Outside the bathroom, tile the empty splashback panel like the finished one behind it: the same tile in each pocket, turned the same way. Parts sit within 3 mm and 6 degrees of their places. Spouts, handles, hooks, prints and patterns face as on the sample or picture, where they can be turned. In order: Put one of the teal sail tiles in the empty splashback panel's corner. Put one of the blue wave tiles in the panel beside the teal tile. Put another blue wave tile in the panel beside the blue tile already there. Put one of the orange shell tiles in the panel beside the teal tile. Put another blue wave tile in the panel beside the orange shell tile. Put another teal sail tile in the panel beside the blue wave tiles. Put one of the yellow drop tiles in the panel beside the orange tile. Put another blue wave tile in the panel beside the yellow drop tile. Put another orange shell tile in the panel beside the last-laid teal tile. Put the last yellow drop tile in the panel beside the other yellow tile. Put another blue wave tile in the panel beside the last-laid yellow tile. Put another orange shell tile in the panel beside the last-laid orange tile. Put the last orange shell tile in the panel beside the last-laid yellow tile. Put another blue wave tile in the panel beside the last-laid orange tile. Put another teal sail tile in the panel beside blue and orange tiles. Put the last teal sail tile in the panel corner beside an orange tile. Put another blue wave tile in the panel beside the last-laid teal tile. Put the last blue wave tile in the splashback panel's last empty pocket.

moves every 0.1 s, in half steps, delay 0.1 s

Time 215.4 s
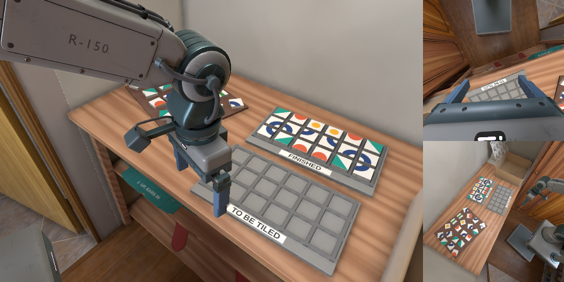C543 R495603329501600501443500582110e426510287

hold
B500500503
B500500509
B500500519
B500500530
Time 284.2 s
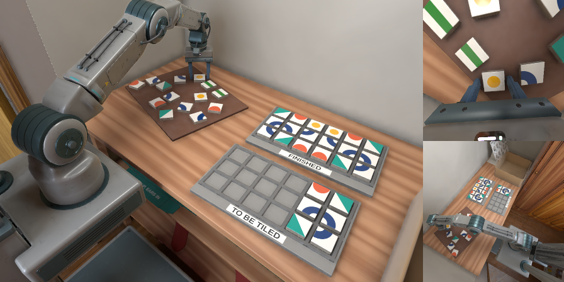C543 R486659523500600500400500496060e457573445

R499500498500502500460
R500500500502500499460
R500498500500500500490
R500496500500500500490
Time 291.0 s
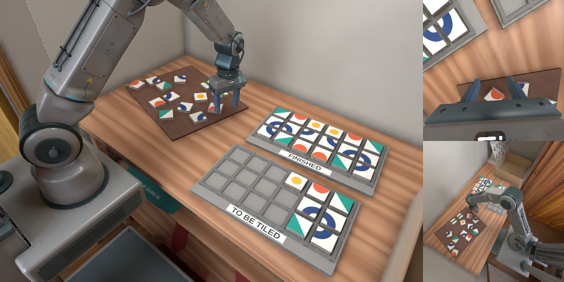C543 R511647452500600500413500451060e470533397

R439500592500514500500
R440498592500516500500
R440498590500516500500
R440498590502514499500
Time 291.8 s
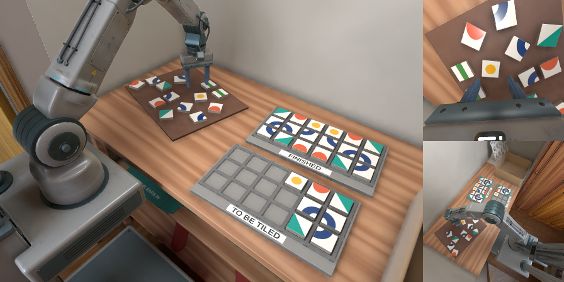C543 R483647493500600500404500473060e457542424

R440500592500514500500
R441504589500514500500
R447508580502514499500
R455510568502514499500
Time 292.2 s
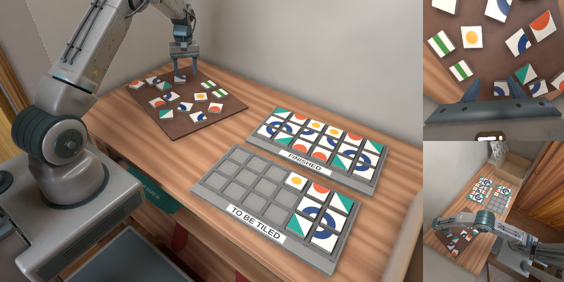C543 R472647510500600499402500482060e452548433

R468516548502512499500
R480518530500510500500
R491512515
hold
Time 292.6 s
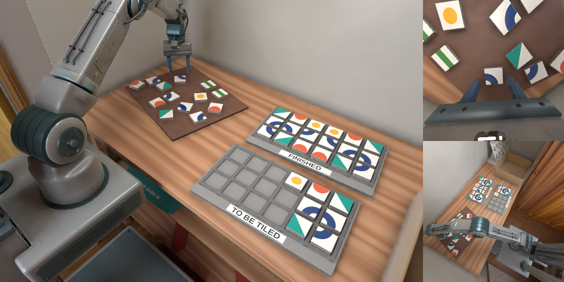C543 R465650519500600499400500490060e448555441

hold
hold
hold
R502520499
R501538497
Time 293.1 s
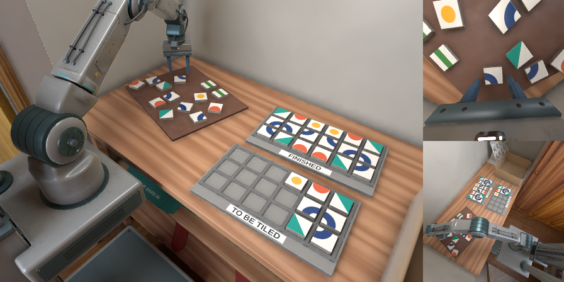C543 R465651519500600500401500490060e448556441

R501542497
R500528500
R500514500
R500506500
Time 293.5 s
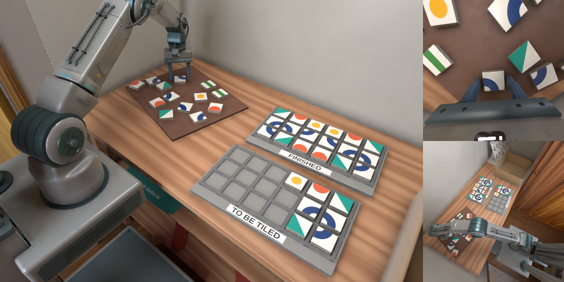C543 R466658519500600500401500490060e448559443

hold
R500500500500502500460
R500500500500500500460
R500500500500500500460
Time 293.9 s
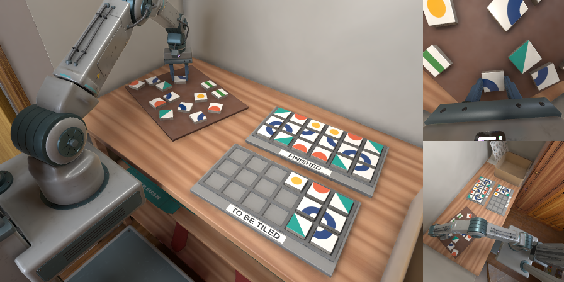C543 R466658519500600500400500491047e448560443

R500500500500500500490
R500498500500500500490
R500484500500500500490
R502468495
R511454478500504500500
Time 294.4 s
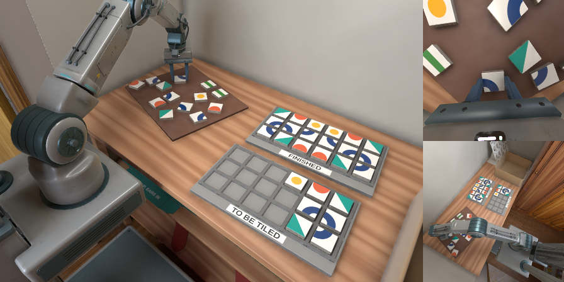C543 R466657519500600500400500490047e448559443

R524448458500508500500
R539458432500510500500
R550474410500512500500
R554490400500514500500
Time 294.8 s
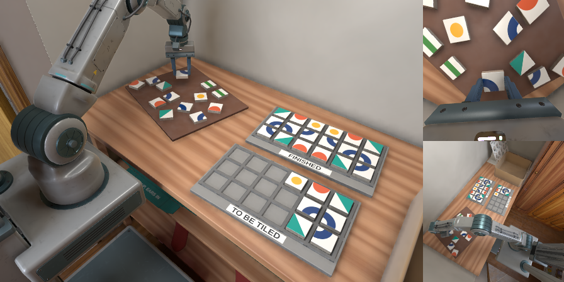C543 R470648511500600500400500495047e449550436

R556496399500514500500
R556498399498512501500
R556498399498512501500
R556498399500512500500
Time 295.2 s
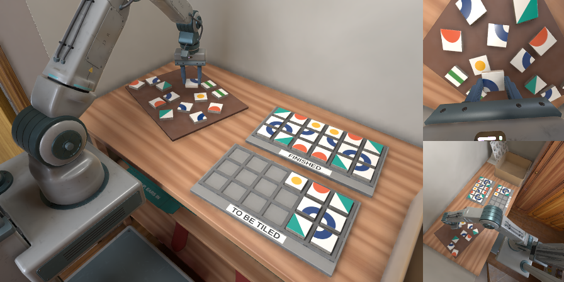C543 R483647487500600500400500506047e455537420

R554500400500514500500
R554500400500514500500
R554498400498512501500
R556498399498512501500
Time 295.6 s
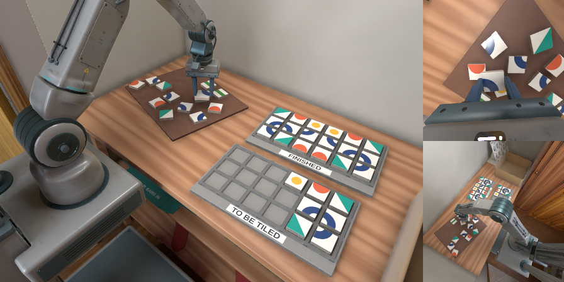C543 R494647469500600500401500514047e457532412

R556500399500512500500
R556500399500514500500
R554498400500514500500
R554498400500512500500
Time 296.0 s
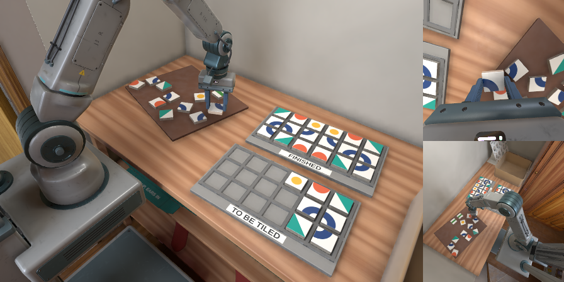C543 R506647448500600500403500523047e461529401

R554498400500512500500
R556500399500514500500
R556500399500514500500
R554500400498512501500e525502451
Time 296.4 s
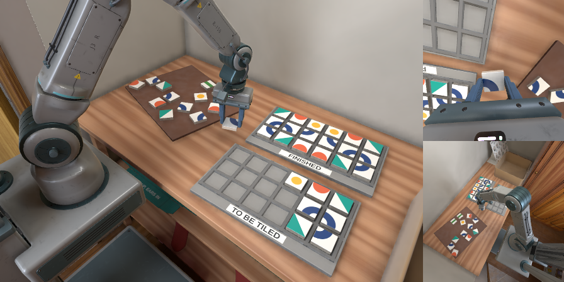C543 R517647427500600500405500532047e465527391

R554498400498512501500
R556498399500512500500
R554500400500514500500
R554500400499514498500
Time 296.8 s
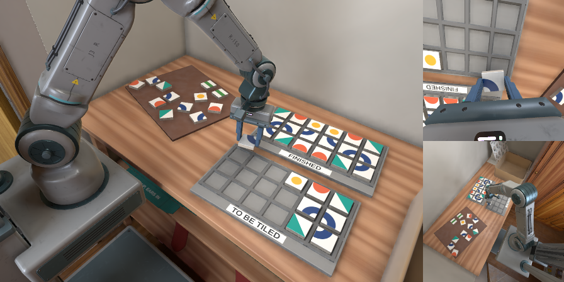C543 R529646405500600500409500541047e470528381

R557500401499512498500
R556502399500512500500
R553504403500512500500
R548506411500514500500
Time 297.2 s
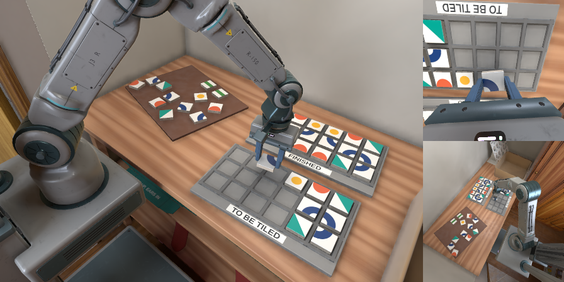C543 R543647382500600500414500550047e477532370

R540510425500514500500
R530516447499510498500
R518518469499508498500
R507512486
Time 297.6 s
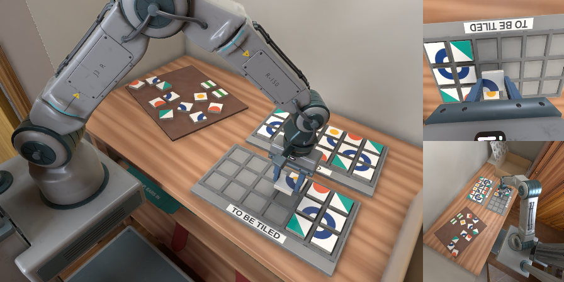C543 R550649368500600500418500557047e481536365

hold
hold
hold
hold
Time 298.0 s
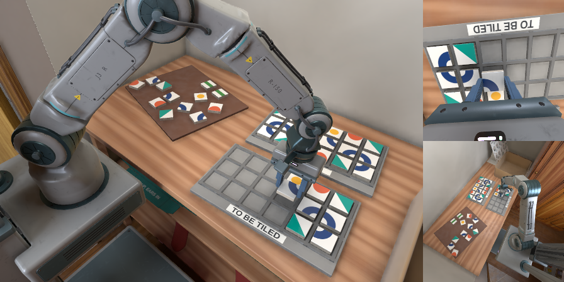C543 R551651366500600500419500559047e482537365

hold
R498520501
R498538501
R498538501
R500524500
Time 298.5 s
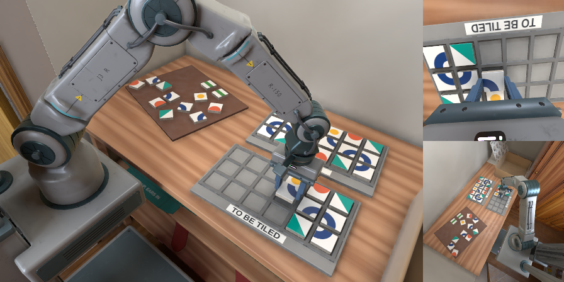C543 R551655367500600500419500559047e484539365

R498514501
R500508500500500500510
R500502500500500500504
R500498500
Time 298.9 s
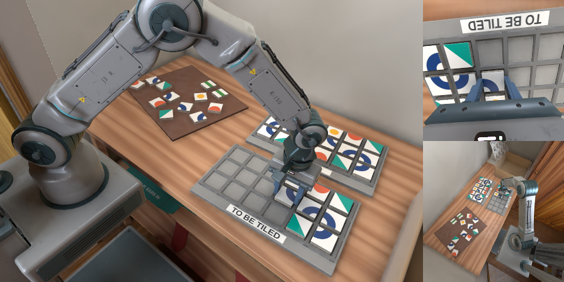C543 R551658367500600500419500559055e486541365

R500484500
R498470505
R489458522500498500500
R480454545501494502500
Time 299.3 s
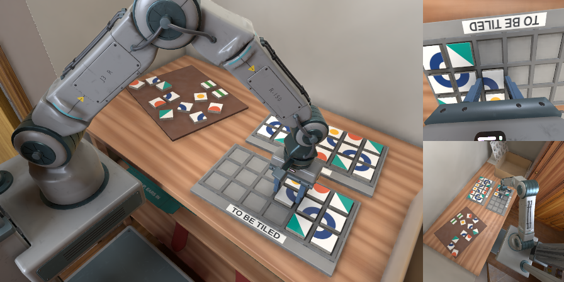C543 R551655367500600500419500559051e484539365

R469464571500490500500
R459478590500490500509
R453490601500490500500
R453496601500490500500
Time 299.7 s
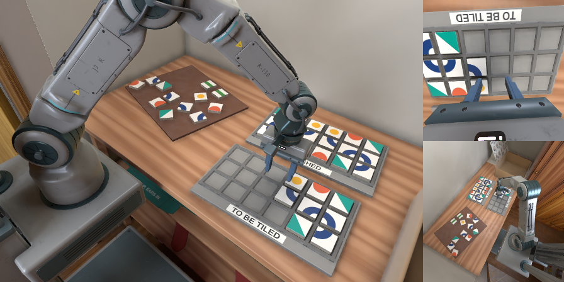C543 R544648380500600500416500554060e478533371

R453500601500488500500
R453500601500488500500
R456498603500490500500
R453498601501490502500
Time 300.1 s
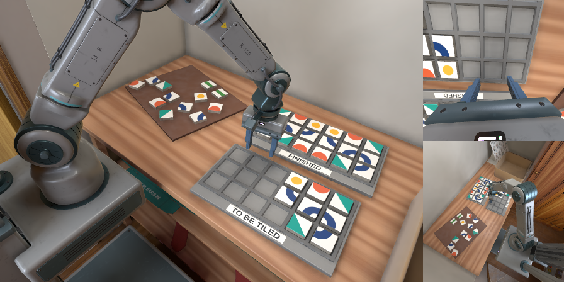C543 R534647402501600500412500547060e473530380

R453498601501490502500
R455498601500488500500
R455500601500488500500
R453500601500490500500
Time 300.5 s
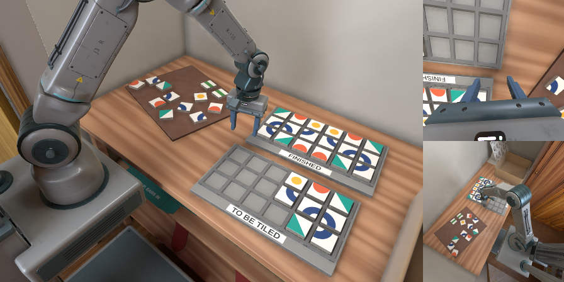C543 R524647423500600500408500540060e469530390

R453500601500490500500
R453498601500488500500
R455500601500488500500
R456502598500490500500
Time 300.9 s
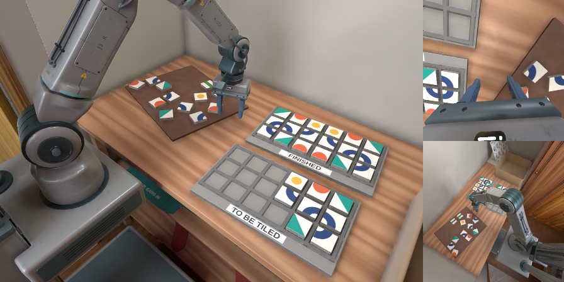C543 R514647445500600500405500532060e465531400

R459508590500490500500
R465510577502490499500
R475516554502492499500
R485516532500492500500
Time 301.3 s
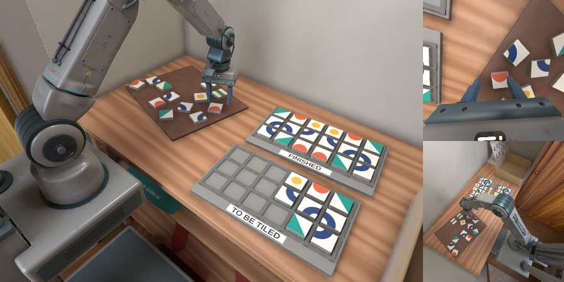C543 R505648464500600500403500525060e463535410

R495512513
R500504504
hold
hold
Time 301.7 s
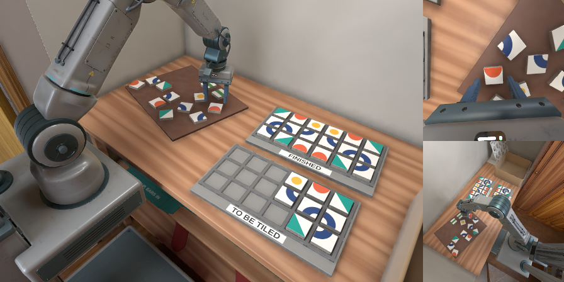C543 R503651468500600499402500522060e463537413

R499522498
R499540498
R499540498
R500526500
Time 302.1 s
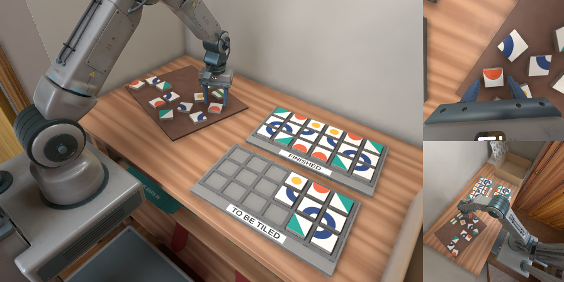C543 R503656468500600499402500522060e465540415

R500514500
R500508500
hold
hold
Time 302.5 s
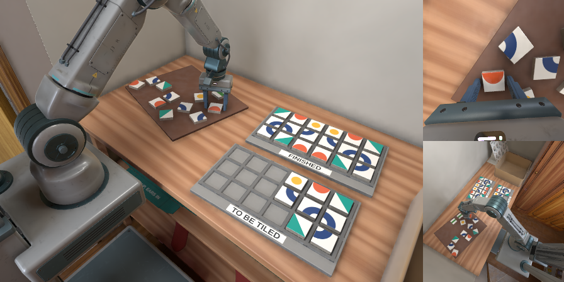C543 R503659468500600500402500522060e466541416

R500498500500500500460
R500500500500500500460
R500500500500500500460
R500500500500500500490
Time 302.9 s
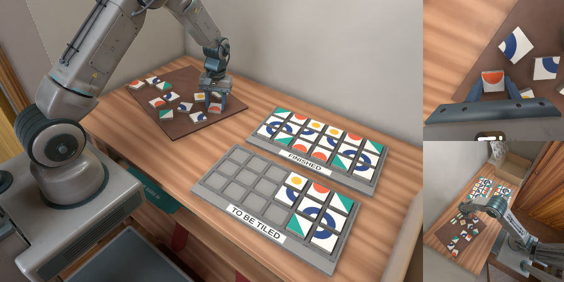C543 R503659468500600500402500522047e466541416

R500498500500500500490
R500486500502500499490
R501470497
R505454481500504500500
R514450460499506503500
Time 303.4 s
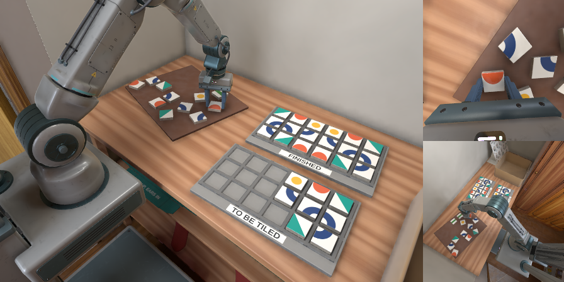C543 R503655467501600500402500522047e464538413

R523458430501508502500
R531474407500510500500
R534488398500510500500
R534496398500510500500
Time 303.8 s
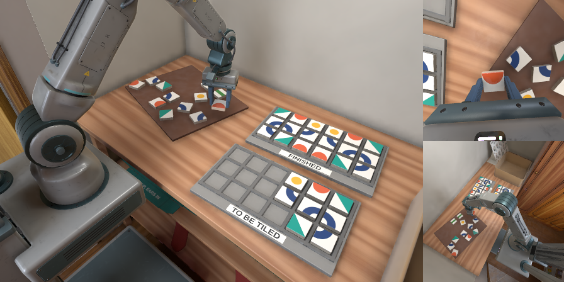C543 R508648454500600500404500527047e463532405

R535498395498510501500
R535498395498510501500
R533498396500510500500
R533500396500510500500
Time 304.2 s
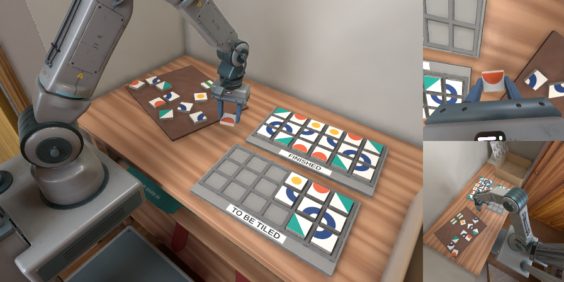C543 R516647430500600500406500535047e465527391

R535498397500508500500
R535498397500508500500
R534498398500510500500
R533500396498510501500
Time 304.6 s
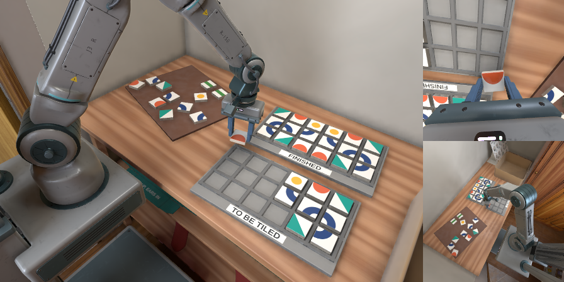C543 R523647411500600500408500540047e467526384

R533500396498510501500
R534500398500510500500
R535498397500510500500
R535500397499510498500
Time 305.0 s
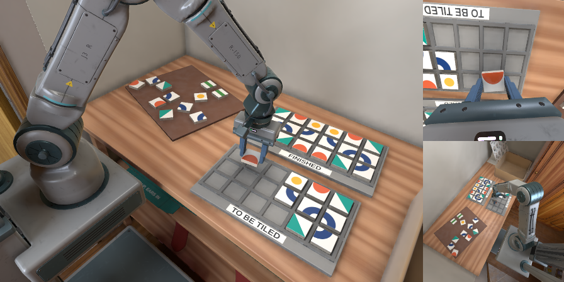C543 R531647386500600500412500548047e470527372

R535502395499510498500
R534502398500510500500
R529506408500510500500
R525510423500508500500
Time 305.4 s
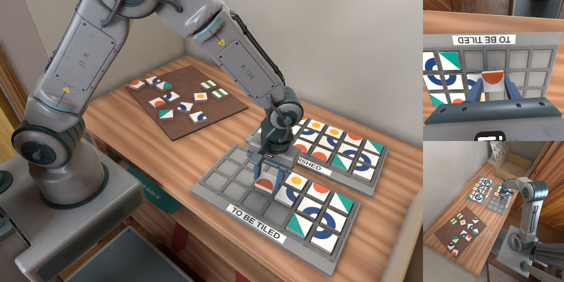C543 R538647367500600500415500553047e473529365

R517516446500508500500
R510518468
R505512487497504499500
hold
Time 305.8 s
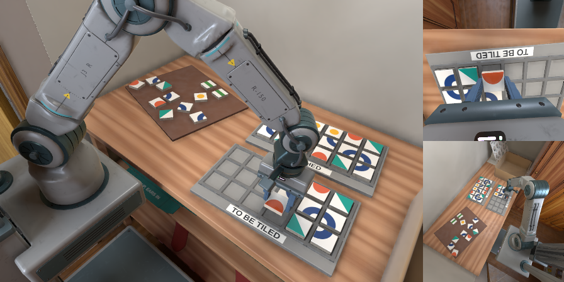C543 R542650354500600501418499558047e477533359

R500498500500500500500
hold
hold
R498520501
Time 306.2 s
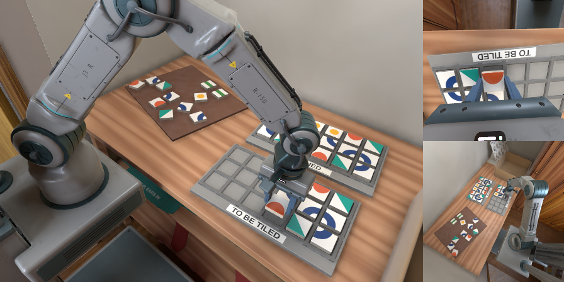C543 R542651354500600500419500558047e478533359

R497536499
R499538498
R499526498
R500514500
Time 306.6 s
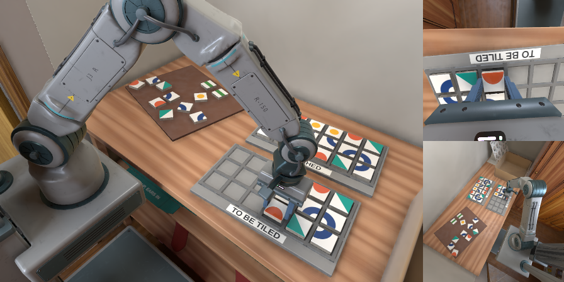C543 R542656354500600500419500558047e480535359

R500506500500500500510
R500502500500500500504
R500498500
R500486500
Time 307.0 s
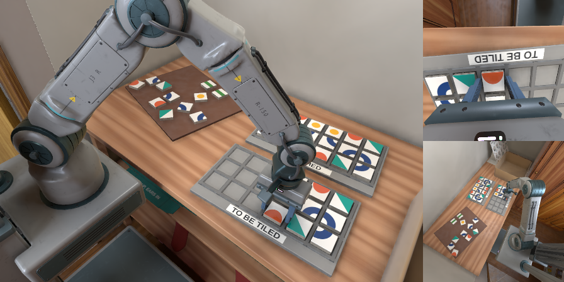C543 R542658354500600500419500558051e481536359

R499470503
R491458521500504500500
R483454544500510500500
R473464572500514500500
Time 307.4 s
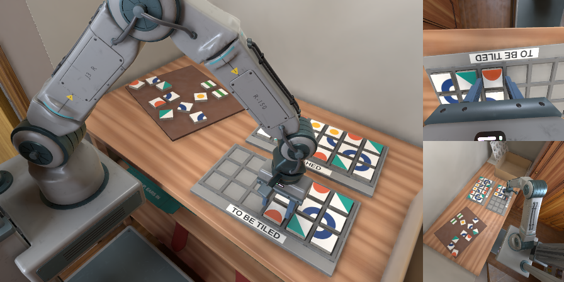C543 R541653355500600500419500559051e478534360

R466478590500516500509
R460490598500516500500
R461496600500516500500
R461498600500518500500
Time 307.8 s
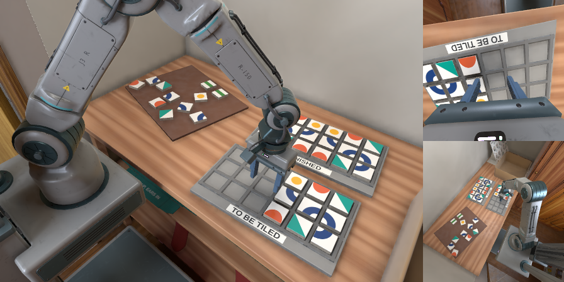C543 R534648372500600500426500568060e472528369

R461498600500518500500
R459498601500516500500
R461500600500516500500
R461500600500516500500
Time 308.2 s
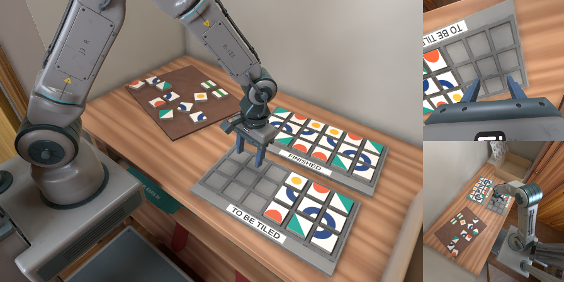C543 R526647394500600500435500576060e467525380

R461498600500516500500
R459498601500516500500
R461498600500518500500
R461500600500518500500
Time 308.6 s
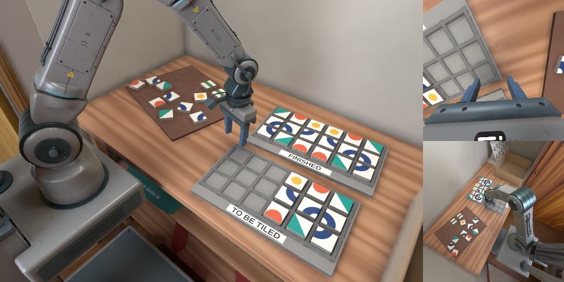C543 R517647415500600500445501584060e462525391

R461500600500516500500
R461500600502516499500
R461498600502516499500
R460498598500516500500
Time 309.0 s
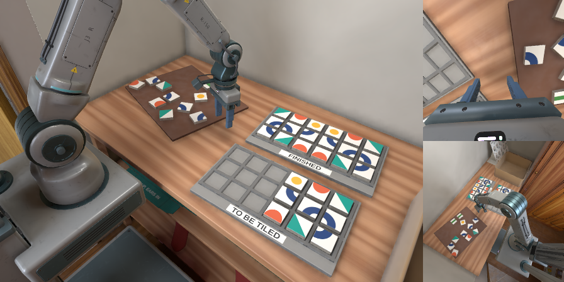C543 R509647436500600500456500590060e457527401

R461498600500516500500
R461500600500518500500
R461500600500518500500
R461502600502516499500
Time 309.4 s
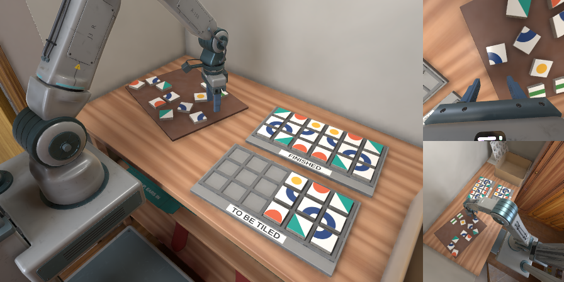C543 R500647457500600499468501595060e453530412

R460504598502516499500
R465506588500516500500
R470510575500516500500
R481516553502514499500
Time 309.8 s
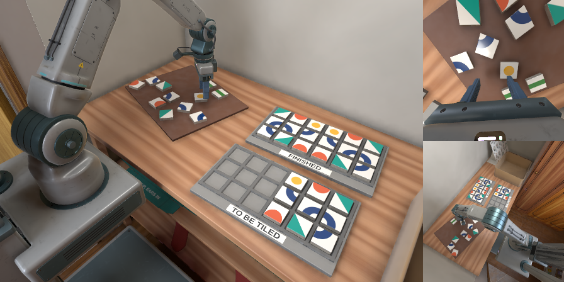C543 R492647477500600499479501598060e448536423

R488518533502510499500
R495512513500506500500
hold
R500500500
